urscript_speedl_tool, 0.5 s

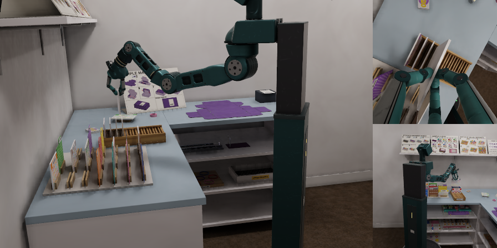R -345 340 1926, -9 94 34, 99 3 16, 0, tips 0 -13 151, 4 2 151, -6 3 151. Base. Camera 603, -1 26 97, 100 4 0

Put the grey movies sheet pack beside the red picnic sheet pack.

speedl(in_tool([0.035, 0.070, 0.021, -0.04, 0.00, -0.06]), a=5)
rq_move(203)
set_thumb([0.000, 0.000, 0.000])
set_index([0.000, 0.000, 0.000])
set_middle([0.000, 0.000, 0.000])
set_base([0.000, 0.000, 0.000])
